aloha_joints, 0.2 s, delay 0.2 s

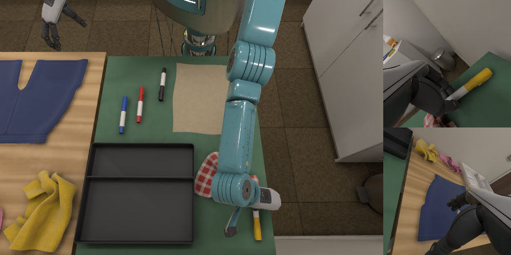R joints 15 13 -9 135 7 -103 16, 432 -218 143, 0 0 -100, 100 0 0, 96, tips 15 -12 123, 21 106 124, 4 106 125. L joints 59 16 24 32 -46 -89 102, 515 546 24, 3 2 -100, 58 -81 0, 12, tips 15 -30 125, 21 -57 125, 4 -58 125. Torso joints 289. Base. Camera 658 412 699, -31 -21 -93, -58 82 1
[1.028, 0.272, 0.419, 0.556, -0.803, -1.559, 1.787, 0.13, 0.015, -0.030, 0.125, 0.021, -0.057, 0.125, 0.004, -0.058, 0.125, 0.266, 0.227, -0.150, 2.354, 0.123, -1.802, 0.271, 1.00, 0.015, -0.012, 0.123, 0.021, 0.106, 0.124, 0.004, 0.106, 0.125, 0.289, 0.000, 0.000, 0.000]

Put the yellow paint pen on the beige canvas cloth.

[0.999, 0.249, 0.411, 0.823, -0.810, -1.732, 1.633, 0.00, 0.016, -0.048, 0.119, 0.020, -0.049, 0.121, 0.004, -0.051, 0.122, 0.266, 0.227, -0.150, 2.354, 0.122, -1.802, 0.271, 1.00, 0.015, -0.012, 0.123, 0.021, 0.106, 0.124, 0.004, 0.106, 0.125, 0.289, 0.000, 0.000, 0.001]
